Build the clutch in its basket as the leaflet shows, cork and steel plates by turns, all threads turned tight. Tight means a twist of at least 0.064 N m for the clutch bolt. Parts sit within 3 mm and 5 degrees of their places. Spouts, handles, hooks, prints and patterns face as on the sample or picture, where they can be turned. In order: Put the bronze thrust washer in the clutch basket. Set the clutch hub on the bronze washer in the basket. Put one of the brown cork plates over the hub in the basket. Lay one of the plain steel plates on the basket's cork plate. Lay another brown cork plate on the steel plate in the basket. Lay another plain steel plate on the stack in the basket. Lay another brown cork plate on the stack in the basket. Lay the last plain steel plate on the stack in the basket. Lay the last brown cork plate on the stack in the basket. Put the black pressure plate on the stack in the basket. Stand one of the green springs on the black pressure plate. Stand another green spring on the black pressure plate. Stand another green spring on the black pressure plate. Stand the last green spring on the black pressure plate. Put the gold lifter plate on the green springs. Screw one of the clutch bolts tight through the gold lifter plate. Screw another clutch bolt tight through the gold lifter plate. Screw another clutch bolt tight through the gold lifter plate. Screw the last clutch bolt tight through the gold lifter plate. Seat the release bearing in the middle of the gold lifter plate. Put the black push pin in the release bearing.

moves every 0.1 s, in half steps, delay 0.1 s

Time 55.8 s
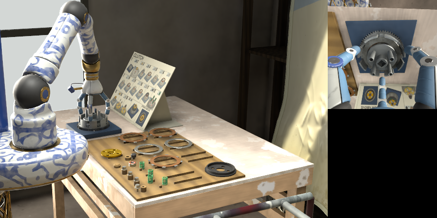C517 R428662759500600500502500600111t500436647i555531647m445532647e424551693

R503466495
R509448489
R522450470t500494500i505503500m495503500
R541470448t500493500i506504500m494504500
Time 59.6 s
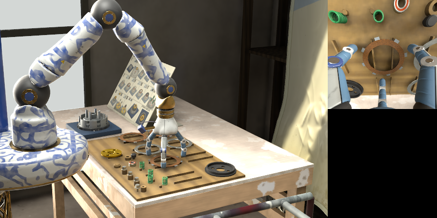C517 R503673664500600501509499600125t500429647i562535647m439535647e458546641

R500510500
hold
hold
Rt500505500i498499500m501499500
Rt500507500i496498500m503498500
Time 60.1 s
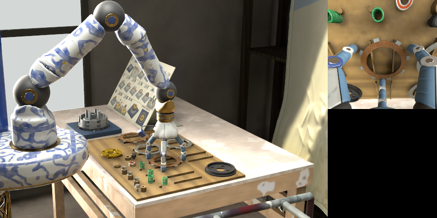C517 R503675664501600501509499600125t500429647i562536647m439535647e459547642

hold
Rt500502500i496498500m503498500
Ri496498500m503498500
Rt500501500i496498500m503498500
Rt500502500i496498500m503498500
Rt500503500i496497500m503498500
Rt500503500i496497500m503498500
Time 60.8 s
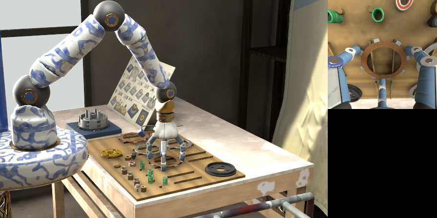C517 R503675664500600501509499600111t500436647i555532647m445532647e459547642

Rt500498500i499499500m500500499
Rt500502501i495497501m505498501
Rt500503501i493497501m506497501
Rt500506500i492496501m507496501
hold
Rt500504500
hold
